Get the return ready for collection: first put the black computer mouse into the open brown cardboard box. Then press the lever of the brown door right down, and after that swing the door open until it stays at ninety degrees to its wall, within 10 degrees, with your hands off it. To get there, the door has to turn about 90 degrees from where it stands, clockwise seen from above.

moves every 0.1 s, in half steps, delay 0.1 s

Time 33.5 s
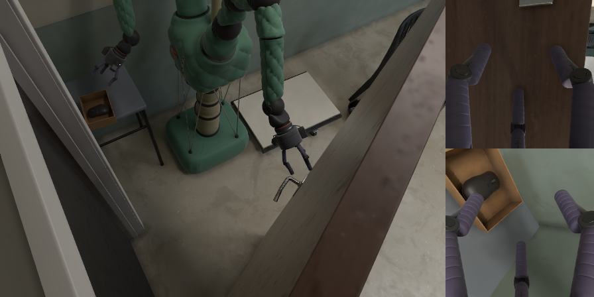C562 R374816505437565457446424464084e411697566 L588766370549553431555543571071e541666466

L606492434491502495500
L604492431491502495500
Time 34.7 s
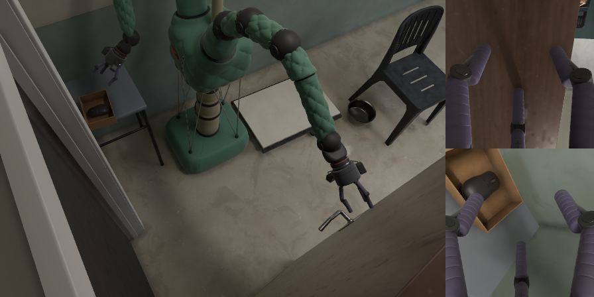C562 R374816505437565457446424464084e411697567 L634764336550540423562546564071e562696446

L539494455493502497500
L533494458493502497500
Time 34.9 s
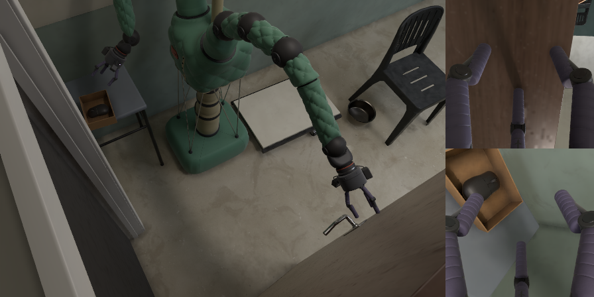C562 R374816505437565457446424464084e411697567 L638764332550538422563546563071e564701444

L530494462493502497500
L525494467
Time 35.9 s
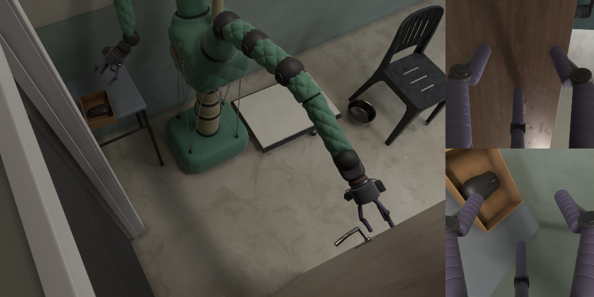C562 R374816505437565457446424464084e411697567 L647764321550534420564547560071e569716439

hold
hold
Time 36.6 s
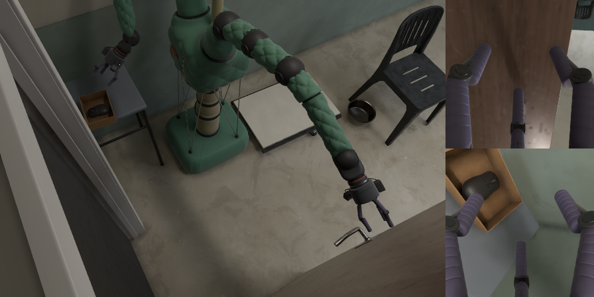C562 R374816505436565458447424464084e411697567 L646765322549535420564547560071e569716439

L443522581514502508500
L433528593516502509500
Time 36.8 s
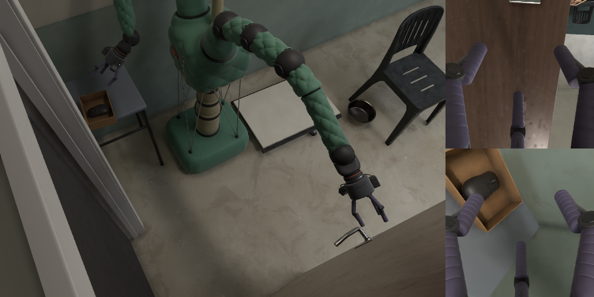C562 R374816505436565458447424464084e411697567 L642766327548538421564546561087e567709441

L426534600518502511500
L426536600518502511500
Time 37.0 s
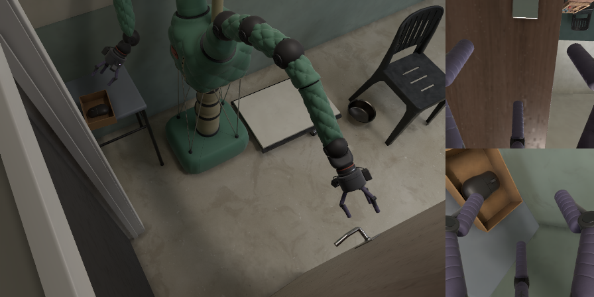C562 R374816505436565458446424464084e411697567 L636769335547543423563545563102e565700444

L426536600518502511500
L428536598518502511500
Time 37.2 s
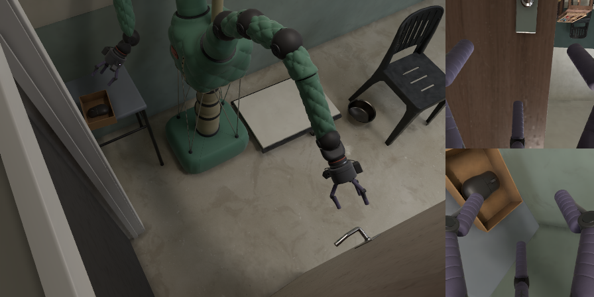C562 R374816505436565458446424464084e411697567 L630772344545548425562544565102e562693447

L431532591518502509500
L443526579516504509500
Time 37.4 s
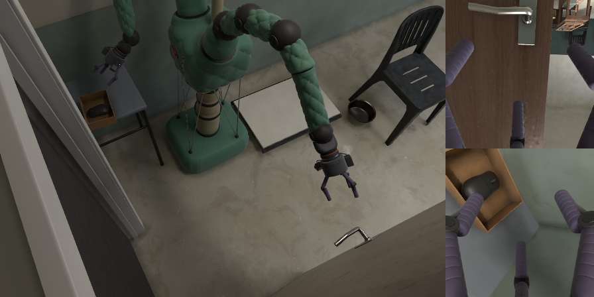C562 R374816505436564458447424464084e411697567 L623775352543553427561543567102e560688450

L462516551
hold
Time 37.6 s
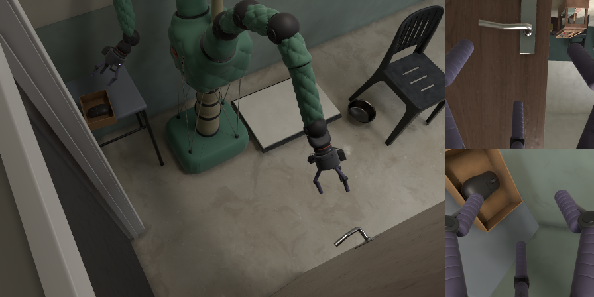C562 R374816505436565458446424464084e411697567 L618778358541557429561541568102e557683453

hold
hold
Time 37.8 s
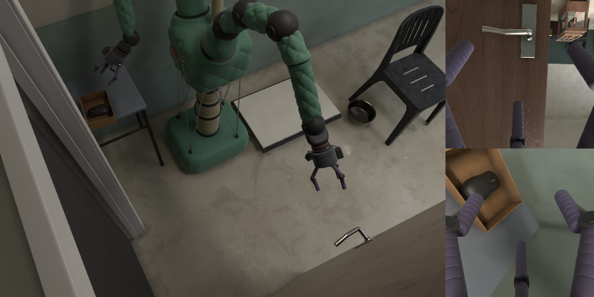C562 R374816505436564457446424464084e411697567 L617778360540558429561541568102e557682454

L500496502500500500500
hold
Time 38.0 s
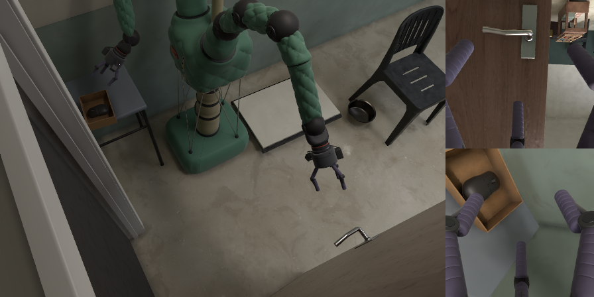C562 R374816505436565458447424464084e411697566 L617779359540559430561541568102e557682454

hold
hold
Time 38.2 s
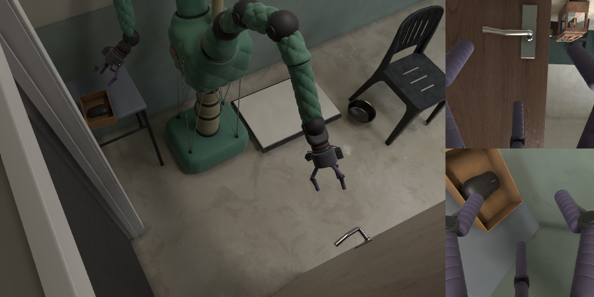C562 R374816505437565457446424464084e411697567 L617779359540559430561541568102e557682454

hold
hold
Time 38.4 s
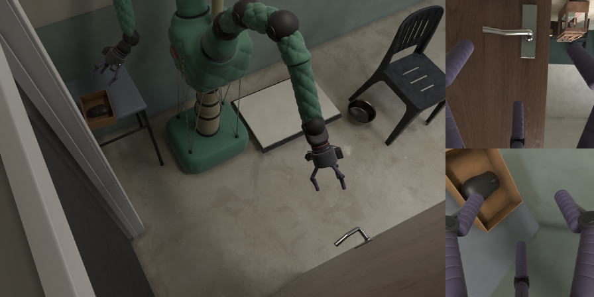C562 R374816505437565457446424464084e411697567 L617779359540559430561541568102e557682454

L501496504
hold
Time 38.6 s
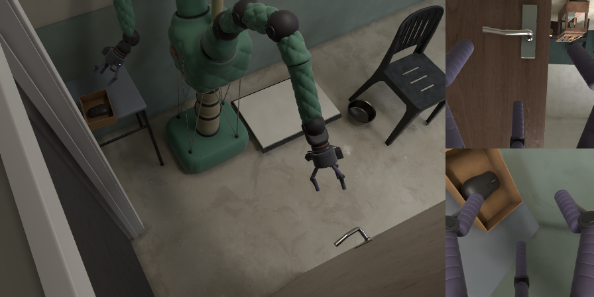C562 R374816505437565457446424464084e411697567 L617779359540559430561541568102e557682454

hold
hold
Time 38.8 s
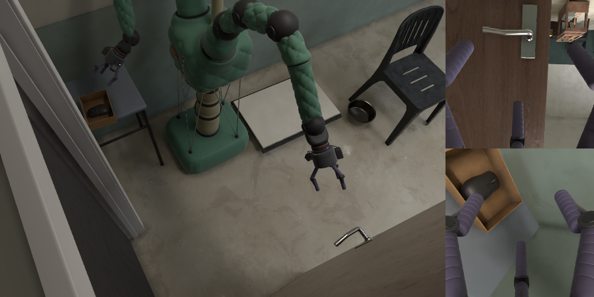C562 R374816505437565457446424464084e411697567 L617779359540559430561541568102e557682454

done
